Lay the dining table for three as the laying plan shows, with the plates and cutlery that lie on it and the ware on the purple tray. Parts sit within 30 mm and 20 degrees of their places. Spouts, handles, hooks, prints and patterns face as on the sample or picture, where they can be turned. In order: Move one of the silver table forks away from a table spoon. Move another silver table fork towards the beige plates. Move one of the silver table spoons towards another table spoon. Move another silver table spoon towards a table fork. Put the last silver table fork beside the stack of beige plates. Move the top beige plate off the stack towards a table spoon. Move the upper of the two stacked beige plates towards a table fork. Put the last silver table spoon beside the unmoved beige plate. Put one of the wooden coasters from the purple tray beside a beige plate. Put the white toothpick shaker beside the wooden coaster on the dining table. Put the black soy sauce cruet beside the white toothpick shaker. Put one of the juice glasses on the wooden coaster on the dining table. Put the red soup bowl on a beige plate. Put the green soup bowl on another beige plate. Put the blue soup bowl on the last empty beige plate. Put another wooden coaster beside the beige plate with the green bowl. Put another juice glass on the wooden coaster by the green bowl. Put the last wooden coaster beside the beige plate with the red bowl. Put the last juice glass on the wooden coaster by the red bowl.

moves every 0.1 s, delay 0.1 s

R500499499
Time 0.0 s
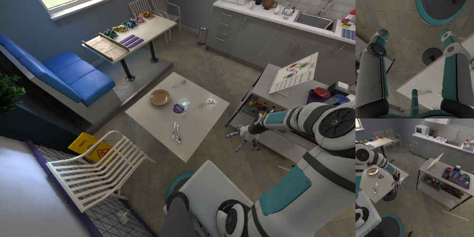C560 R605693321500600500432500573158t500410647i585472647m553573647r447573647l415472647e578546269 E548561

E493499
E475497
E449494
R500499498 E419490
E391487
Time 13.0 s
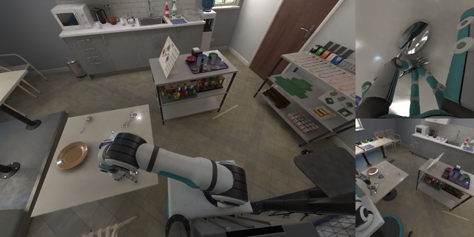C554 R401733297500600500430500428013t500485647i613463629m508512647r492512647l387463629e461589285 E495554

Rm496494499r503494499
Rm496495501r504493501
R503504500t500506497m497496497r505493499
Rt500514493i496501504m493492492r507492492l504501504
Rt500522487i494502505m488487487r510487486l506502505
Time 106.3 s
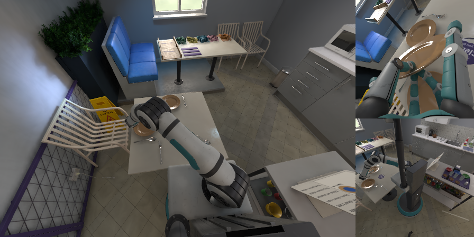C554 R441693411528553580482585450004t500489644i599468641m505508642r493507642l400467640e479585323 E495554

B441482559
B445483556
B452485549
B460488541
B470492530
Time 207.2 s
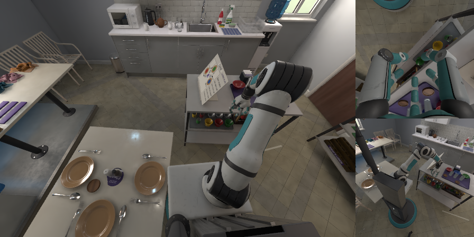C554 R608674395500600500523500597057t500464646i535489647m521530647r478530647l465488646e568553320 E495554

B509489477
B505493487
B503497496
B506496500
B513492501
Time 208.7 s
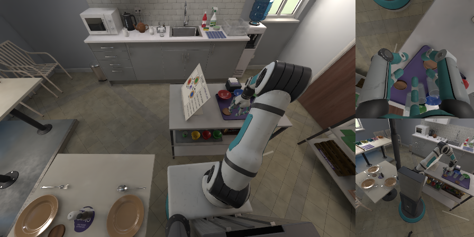C554 R609674396500600500523500597057t500464646i535489647m521530647r478530647l465488646e568553318 E495554

B546471500
B542474500
B536477500
B529480500
B522485500
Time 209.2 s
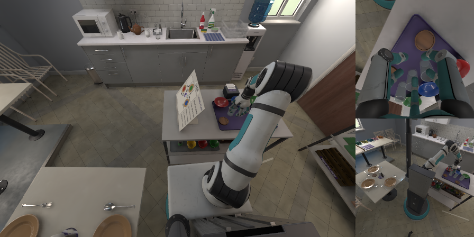C554 R608674395500600500523500597057t500464646i535489647m521530647r478530647l465488646e569553319 E495554

B515490500
B507496500
hold
hold
hold
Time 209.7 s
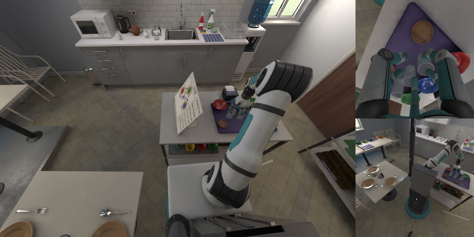C554 R608674395500600500523500597057t500464646i535489647m521530647r478530647l465488646e570553321 E495554

hold
hold
hold
hold
R501499507500503500500t500498500i501500500m501501500r499501500l499500500
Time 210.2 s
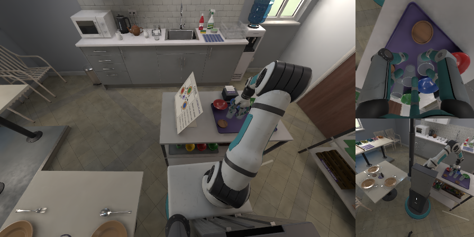C554 R609674396500600500523500597057t500464646i535489647m521530647r478530647l465488646e570553321 E495554

R503499516500505500500t500495500i505498500m503504500r497504500l495499500
R504500523500507500500t500492500i508497500m505507500r495506500l492498500
R505500525500508500500t500492500i508497500m505507500r495506500l492497500
R505499522501508500500
R504499516501506500500
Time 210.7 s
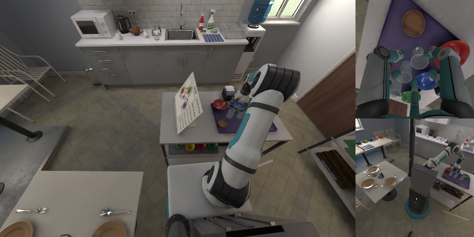C554 R610674406500600499534501594073t500455646i542486647m526536647r474536647l458486646e571559327 E495554

R502498508
Rr500501500
hold
hold
R499512499
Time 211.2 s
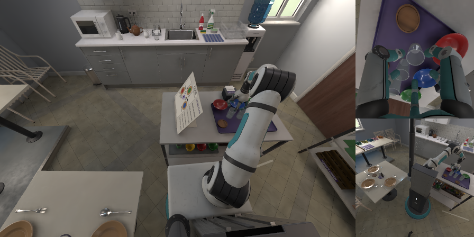C554 R611674410500600500538500593077t500454646i544486647m527538647r473537647l456485646e572562329 E495554

R499525499500501499500
R499534500
R499535499
R500531499
R500523499
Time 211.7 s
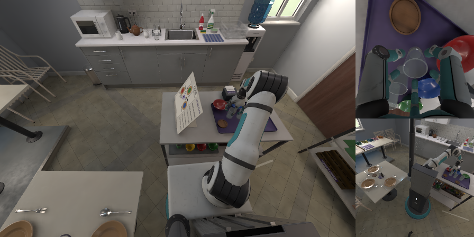C554 R611689410500600500538500592077t500454646i544486647m527538647r473538647l456485646e574568333 E495554

R500512499
R499503499
hold
hold
Rt500501500i498501500m499498500r501498500l501501500
R500499499t500504500i495502500m497495500r503496500l504502500
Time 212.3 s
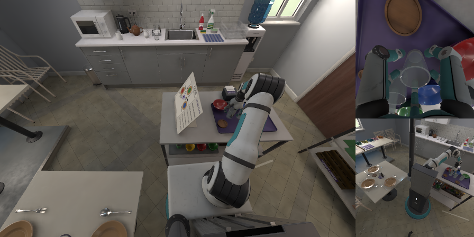C554 R611694410501600500538500592077t500454646i544486647m527538647r473538647l456485646e575572335 E495554

Rt500508500i492503500m495493500r505493500l508503500
Rt500510500i490503500m494491500r506491500l510503500
Rt500511500i489503500m493491500r507491500l511503500
Rt500511500i489504500m493491500r507491500l511503500
Rt500511500m493491500r507491500l511504500
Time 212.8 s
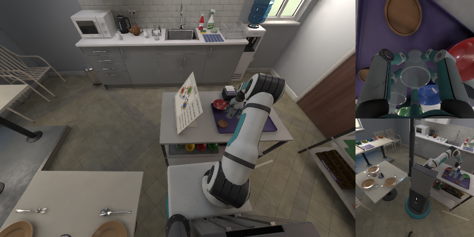C554 R611694410501600500538500592052t500466646i532489647m520528647r480528647l467489646e575572335 E495554

Rt500501499i497501498m498497498r502497498l501501499
Rt500504497i491503495m495492495r505492495l506502496
Rt500508495i486504493m491487492r509488492l512504493
R500497499t500511495i485505493m491487493r510487493l514505494
R500488499i485505494r509488494
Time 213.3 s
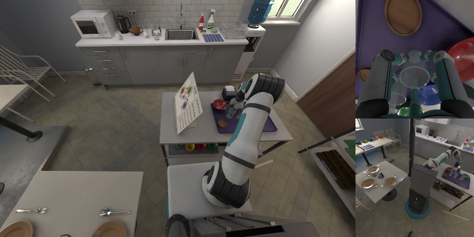C554 R611694410501600500538500592049t500467646i531489646m518526646r481526646l469490646e575572335 E495554

R499476499t500510496
R499464499l513504495
R499457499
R500455499
R500457499
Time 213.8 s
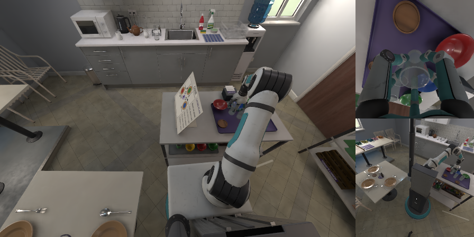C554 R611680410501600500538500592048t500467646i531489646m518526646r481526646l469490646e573565331 E495554

R500465499
R500475499
R500487499
R500495499
hold
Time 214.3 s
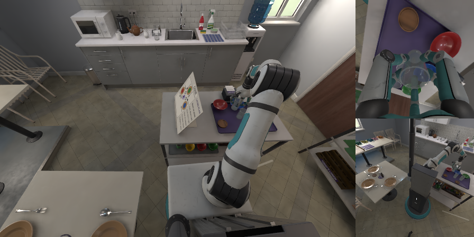C554 R611665410501600500538500592048t500467646i531489646m518526646r481526646l469490646e571559327 E495554

hold
B498501500
B493504500
Rm492487494r510489494 B486509500
B478514500
B470519500
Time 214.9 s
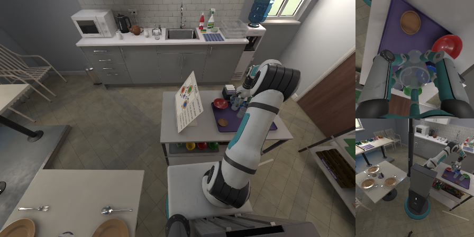C554 R611665409500600500538500592048t500467646i531489646m519526646r481526646l469490646e571558327 E495554

B463523500
B458526500
B453529500
B449532500
B446534500
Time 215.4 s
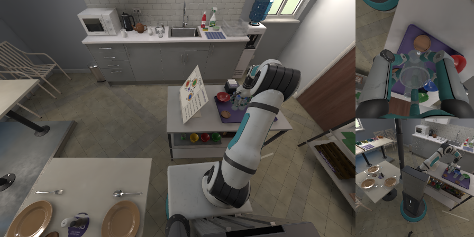C554 R611665409501600500538500592048t500467646i531489646m519526646r481526646l469490646e570558326 E495554

B444536500
B442537500
B441537500
B442536500
B444535499
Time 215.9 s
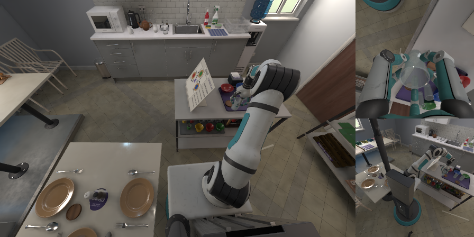C554 R611665410501600500538500592048t500467646i531489646m519526646r481526646l469490646e572558330 E495554

B447534499
B450532500
B454528500
Rr509489495l513503495 B460525500
B466521500
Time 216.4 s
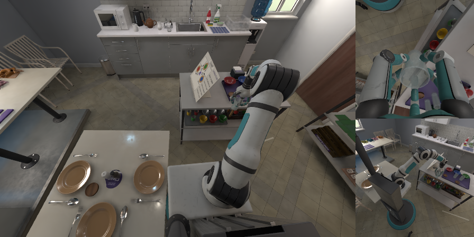C554 R611664410501600500538500592048t500467646i531489646m519526646r481526646l469490646e572559330 E495554

B473517500
B480513500
B487509500
hold
B499501504
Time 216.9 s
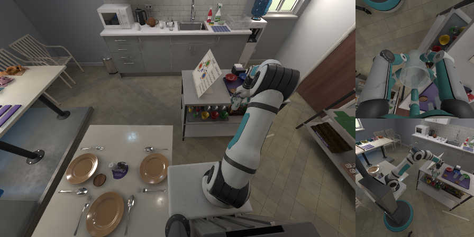C554 R611664410501600500538500592048t500467646i531489646m519526646r481526646l470490646e571559328 E495554

B499502510
B498504518
B497507525
R498497498 B497509533
B496511540
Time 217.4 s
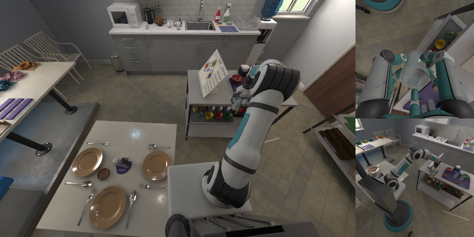C554 R611665410500600500538500592048t500467646i531489646m519526646r481526646l470490646e572559326 E495554

B496512546
B495514552
B494515558
B493516564
B493517569
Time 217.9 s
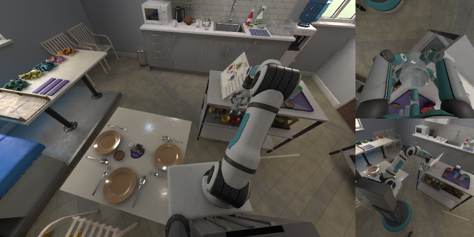C554 R611665410501600500538500592048t500467646i531489646m519526646r481526646l470490646e573559326 E495554

B493518573
B492519576
B492520578
B492521581
Rt500511496m493487495l514502495 B491521582
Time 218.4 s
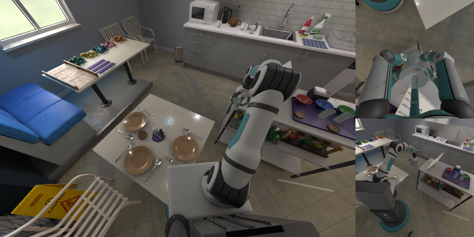C554 R611665410501600500538500592048t500467646i531489646m519526646r481526646l470490646e574559326 E495554

B491521583
B491521583
B492521582
B492520580
B492520578
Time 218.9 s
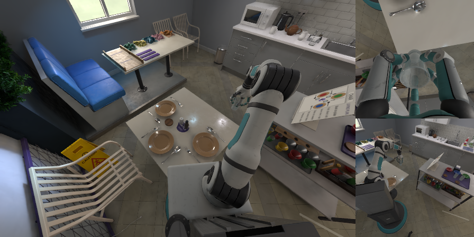C554 R611665410501600500538500592048t500467646i531489646m519526647r481526646l470489646e571559327 E495554

B492519575
B493518571
B493517567
B494516562
B494515557
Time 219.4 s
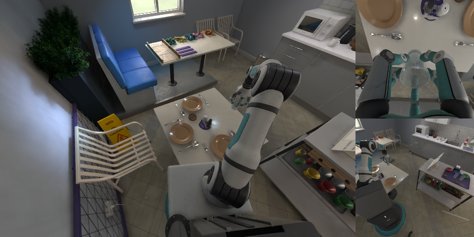C554 R611665410501600500538500592048t500467646i531489646m519526647r481526646l470489646e573559326 E495554

B495513551
B496511544
B497509537
B497508530
B498506523
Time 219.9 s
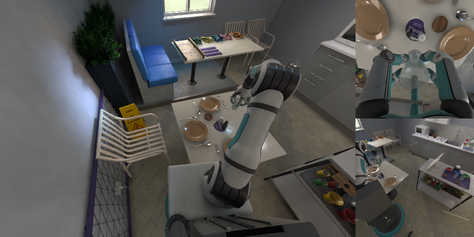C554 R611665410501600500538500592048t500467646i531489646m519526647r481526646l470489646e572559327 E495554

B499504516
B499502508
hold
hold
hold
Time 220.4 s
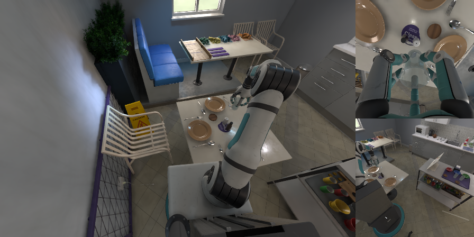C554 R611665410501600500538500592048t500467646i531489646m519526647r481526646l470489646e571559327 E495554

hold
R498500500
R493507503
R487516507
R480525511
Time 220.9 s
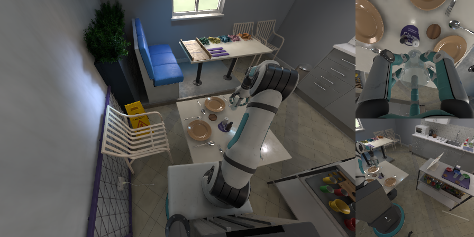C554 R609667411501600500538500592048t500467646i531489646m519526647r481526646l470489646e570559328 E495554

R475531514501501500500
R472535516
R472535516
R472535516
R473535516500501501500
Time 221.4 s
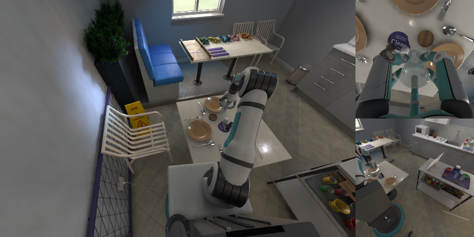C554 R597684419501600500539500592048t500467646i531489646m519526647r481526646l470489646e567568336 E495554

R475536514
R479536512
R486535508
R493534503
R498531500
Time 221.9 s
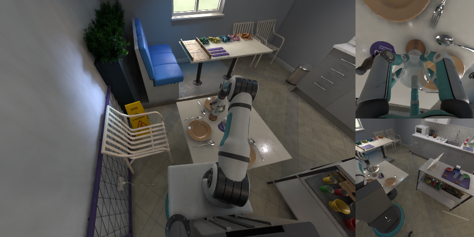C554 R585706426500600500540500592048t500467646i531489646m519526647r481526646l470489646e563583346 E495554

R500526499
R500519499
R500512499
R500505499
hold
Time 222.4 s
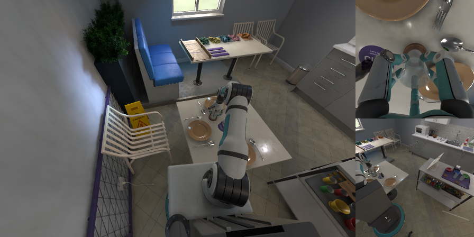C554 R584718426500600500540500592048t500467646i531489646m519526647r481526646l470489646e564592349 E495554

hold
Rt500509497i489504496m494490496r506492497l510502497
Rt500503499i496501499m498497499r502497499l503501499
Rt500499500i501500500m501500500r500501500l499500500
hold
Rt500499500m500501500r500501500
Ri501500500m500501500r499501500l499499500
Rt500497500i502499500m502502500r498502500l497499500
Rt500493500i507498500m505506500r496506500l493498500
Rt500490500i509497500m506508500r494508500l491497500
Rt500493500m505507499l492498500
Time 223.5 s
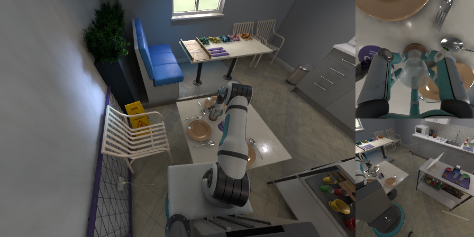C554 R584718426500600500540500592058t500462646i535488647m522529647r479530647l465488646e564592349 E495554

hold
hold
R500497499m500501500
R500487499
R500474499
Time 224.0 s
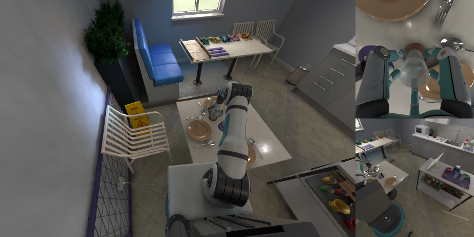C554 R584718426500600500540500592074t500455646i542486647m527536646r474536647l457486646e564592349 E495554

R500460499
R500451498
R500447496
R501448492
R501448491499499500500
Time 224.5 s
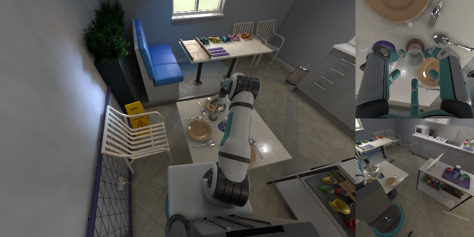C554 R584696426500600501540500592074t500455646i543486647m526537646r474536647l457486646e562577343 E495554

R502448490
R502449487500499500500
R503452481500498500500
R505461469500497500500
R506472458499497500500
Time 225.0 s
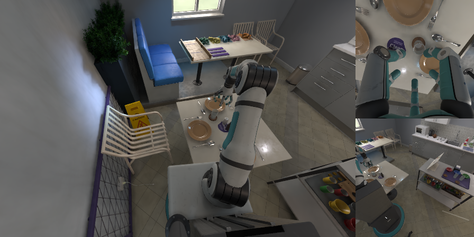C554 R585671420500600501538500592074t500455646i543486647m526537646r474536647l457486646e560560331 E495554

R507485452499496500500
R508495449500495500500
R508499447500495500500
R508499447499496500500
R508501448499496500500
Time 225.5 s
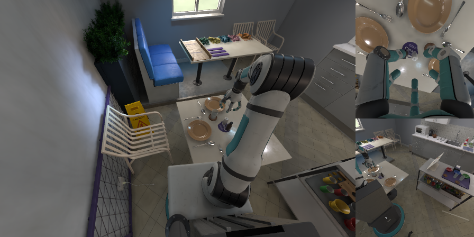C554 R589661394500600501530499595074t500455646i543486647m526537646r474536647l457486646e559544313 E495554

R508505449499495500500
R507515454499496500500
R506524461500497500500
R504525472500497500500
R503521483
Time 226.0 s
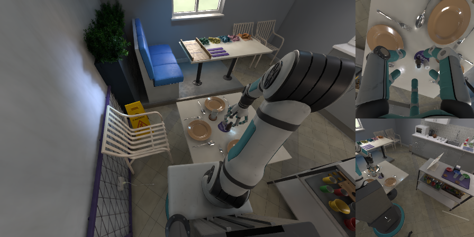C554 R594668369500600501523499597074t500455646i543486647m526537646r474536647l457486646e559537301 E495554

R501512492
R500504497
hold
hold
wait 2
R501499500
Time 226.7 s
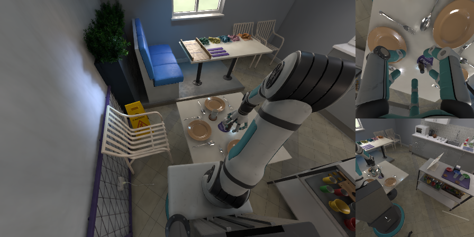C554 R594674364500600500522500598074t500455646i543486647m526537646r474536647l457486646e561538302 E495554

hold
hold
hold
B500499498
B501495493
B502488484
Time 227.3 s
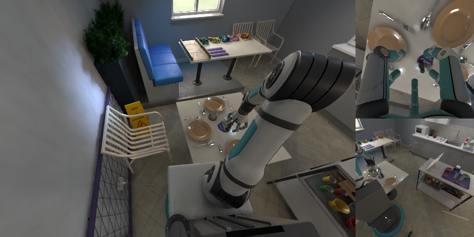C554 R595674364500600500522500598074t500455646i543486647m526537646r474536647l457486646e561538302 E495554

B503482475
B504476468
B505470460
B505465453
B505461446
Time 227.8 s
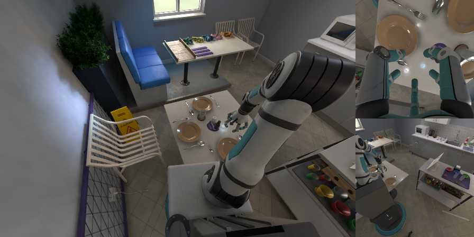C554 R595674364500600500522500598074t500455646i543486647m526537646r474536647l457486646e559538302 E495554

R501500499 B506457440
B507453434
B507449429
B506446426
B506443423
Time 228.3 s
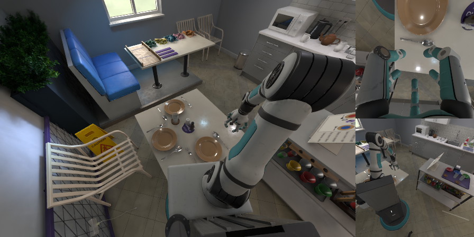C554 R595674364500600500522500598074t500455646i543486647m526537646r474536647l457486646e561538302 E495554

B507442420
B507441418
B507441418
B506441419
B506442420
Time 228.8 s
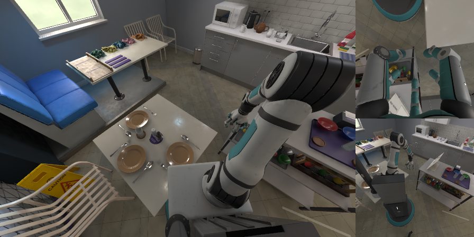C554 R595674364500600500522500598074t500455646i543486647m526537646r474536647l457486646e556538301 E495554

B507443422
B507446425
B506449429
B506452433
B506456439
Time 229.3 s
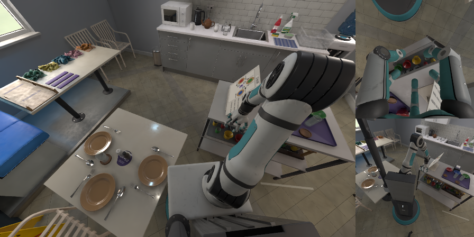C554 R594674364500600500522500598074t500455646i543486647m526537646r474536647l457486646e560538301 E495554

B506460445
B505465451
B505470458
B504476466
B503481474
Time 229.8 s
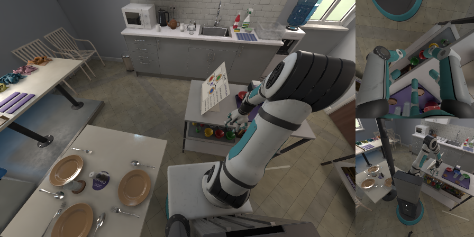C554 R594674364500600500522500598074t500455646i543486647m526537646r474536647l457486646e558538302 E495554

B502487483
B501493491
B503496497
B510492498
B520484497
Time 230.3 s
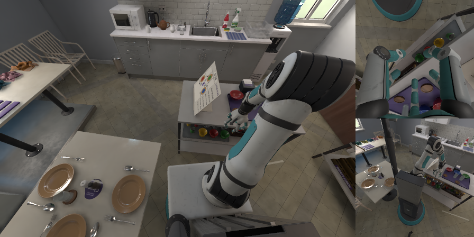C554 R594674365500600501522499598074t500455646i543486647m526537646r474536647l457486646e561538302 E495554

B529475496
B537468494
B543463493
B546461492
B547460493
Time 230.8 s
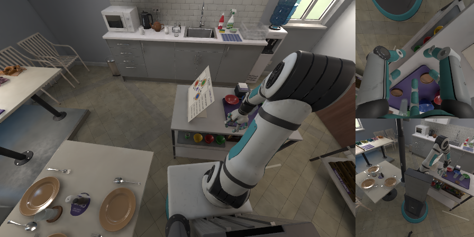C554 R595674365500600500522500598074t500455646i543486647m526537646r474536647l457486646e559538300 E495554

B545462493
B540465493
B534471494
B526478496
B516486497
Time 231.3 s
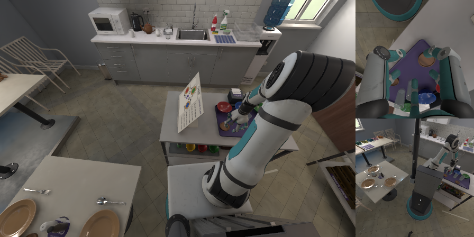C554 R594674364500600500522500598074t500455646i543486647m526537646r474536647l457486646e559538299 E495554

B506494499
hold
hold
hold
hold
